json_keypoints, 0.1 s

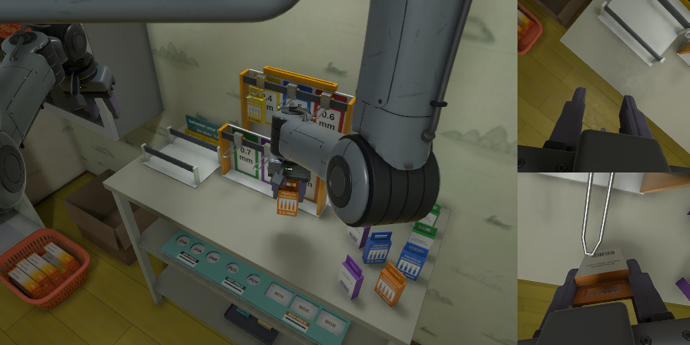R 269 -164 150, 7 0 -100, -18 -98 -1, 51. L 366 270 322, 34 0 -94, 0 -100 0, 40. Base. Camera -356 -109 753, 76 2 -65, 2 -100 -1
{"right": {"points": [261.2, -163.9, 270.2, 275.6, -129.4, 150.7, 263.0, -199.5, 150.2]}, "left": {"points": [325.0, 270.5, 434.6, 366.1, 240.2, 321.9, 366.1, 300.3, 321.8]}, "base": [0.0, 0.0, 0.000]}

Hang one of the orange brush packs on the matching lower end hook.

{"right": {"points": [267.1, -148.7, 255.5, 293.8, -123.4, 136.1, 264.3, -186.4, 136.4]}, "left": {"points": [325.0, 271.0, 434.7, 366.0, 240.8, 322.0, 366.1, 300.9, 321.9]}, "base": [0.0, 0.1, 0.000]}
